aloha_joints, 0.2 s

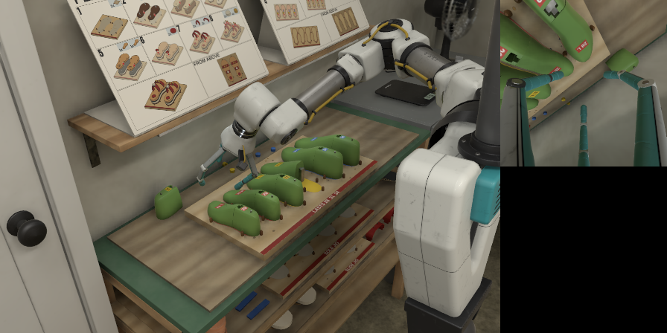R joints 99 39 -110 121 52 -74 72, 644 -95 110, 52 -3 -85, 80 35 48, 92, tips 0 -52 199, 45 26 199, -45 26 199. Torso joints 319. Base. Camera -147 606 785, 59 -61 -53, -74 -67 -5
[1.728, 0.673, -1.915, 2.116, 0.911, -1.299, 1.251, 0.53, 0.000, -0.052, 0.199, 0.045, 0.026, 0.199, -0.045, 0.026, 0.199, 0.319, 0.000, 0.000, 0.000]

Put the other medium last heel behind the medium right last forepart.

[1.741, 0.537, -1.981, 2.031, 0.832, -1.264, 1.059, 0.53, 0.000, -0.053, 0.199, 0.045, 0.027, 0.199, -0.046, 0.027, 0.199, 0.318, 0.000, 0.000, 0.000]
